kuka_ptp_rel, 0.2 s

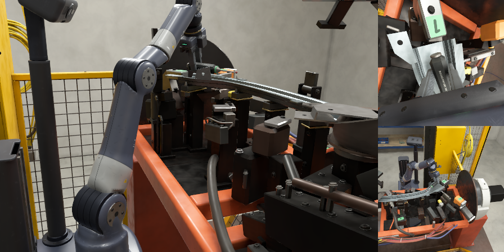R joints -37 29 18 5 109 91, 455 318 344, 27 30 -91, 73 56 40, 30. Torso joints 519. Camera -7 -813 480, 35 89 -29, 93 -36 2

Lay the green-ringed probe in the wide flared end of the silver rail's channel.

PTP_REL {A1 -1.37, A2 -0.09, A3 3.34, A4 -1.74, A5 -1.31, A6 3.01}
GRIP(0.0)
